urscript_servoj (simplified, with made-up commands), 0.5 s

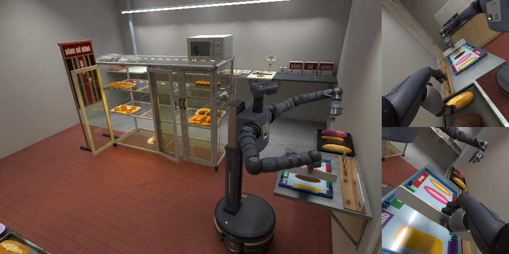R joints 86 65 -81 106 126 -67 -59, 459 -196 103, 4 15 -99, -6 99 15, 0, tips 15 40 125, 24 54 125, 6 55 125, -10 43 56, -22 42 51. L joints 99 72 -77 74 138 -96 -67, 486 392 231, 4 -25 -97, -14 96 -26, 68, tips 15 -5 124, 24 -88 126, 6 -88 125, -10 -40 66, -21 -39 60. Torso joints 645. Base. Camera 564 -1518 959, -53 73 -42, 82 57 -5
right: servoj([1.5018, 1.1308, -1.4069, 1.8490, 2.2055, -1.1740, -1.0305])
right: rq_move(255)
right: set_thumb([0.015, 0.040, 0.125])
right: set_index([0.024, 0.054, 0.125])
right: set_middle([0.006, 0.055, 0.125])
right: set_ring([-0.010, 0.043, 0.056])
right: set_little([-0.022, 0.042, 0.051])
left: servoj([1.7282, 1.2519, -1.3387, 1.2890, 2.4015, -1.6694, -1.1652])
left: rq_move(75)
left: set_thumb([0.015, -0.005, 0.124])
left: set_index([0.024, -0.088, 0.126])
left: set_middle([0.006, -0.088, 0.125])
left: set_ring([-0.010, -0.040, 0.066])
left: set_little([-0.021, -0.039, 0.060])
set_torso([0.645])
set_base([0.000, 0.000, 0.0000])

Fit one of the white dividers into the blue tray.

right: servoj([1.4742, 1.1367, -1.3989, 1.8577, 2.2293, -1.2158, -1.1125])
right: set_thumb([0.017, 0.055, 0.119])
right: set_index([0.022, 0.047, 0.122])
right: set_middle([0.005, 0.047, 0.121])
right: set_ring([-0.010, 0.044, 0.055])
left: set_index([0.024, -0.087, 0.126])
left: set_ring([-0.010, -0.039, 0.066])
set_base([0.000, 0.000, 0.0003])
